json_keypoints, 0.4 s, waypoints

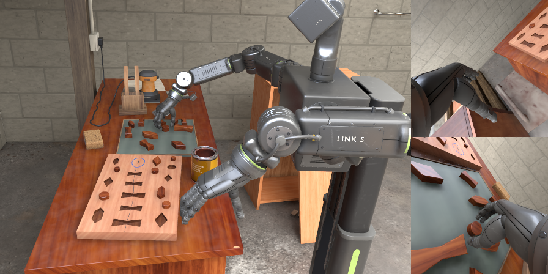R 509 -455 30, 0 0 -100, 83 56 0, 43, tips 12 11 105, 20 67 105, 5 67 105, -8 34 55, -18 33 50. L 353 445 272, 0 0 -100, -100 0 0, 81, tips 13 10 103, 18 -89 104, 3 -90 105, -11 -90 102, -24 -88 86. Base. Camera 393 1040 720, -3 -90 -44, -100 1 4
{"right": {"points": [508.6, -455.0, 150.3, 482.8, -472.8, 30.3, 534.8, -438.0, 30.2], "thumb": [12.3, 11.5, 104.6], "index": [19.9, 66.6, 105.3], "middle": [4.8, 66.6, 105.4], "ring": [-8.3, 33.9, 55.3], "little": [-18.0, 32.7, 50.1]}, "left": {"points": [353.2, 445.0, 392.4, 302.6, 445.0, 272.6, 403.2, 444.9, 272.3], "thumb": [12.6, 10.4, 103.3], "index": [17.7, -89.1, 104.2], "middle": [3.3, -89.6, 105.2], "ring": [-10.6, -90.1, 102.1], "little": [-23.7, -87.9, 85.7]}, "base": [0.0, 0.0, 0.000]}

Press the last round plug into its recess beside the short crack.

{"right": {"points": [508.8, -455.0, 149.2, 487.4, -469.8, 29.2, 530.3, -440.8, 29.2], "thumb": [12.3, 17.5, 104.5], "index": [19.9, 61.4, 105.4], "middle": [4.8, 61.4, 105.4], "ring": [-8.4, 34.1, 55.2], "little": [-17.3, 32.7, 49.5]}, "left": {"points": [352.9, 445.2, 392.6, 302.3, 444.9, 272.7, 402.9, 444.9, 272.5]}, "base": [0.0, -0.1, 0.000]}
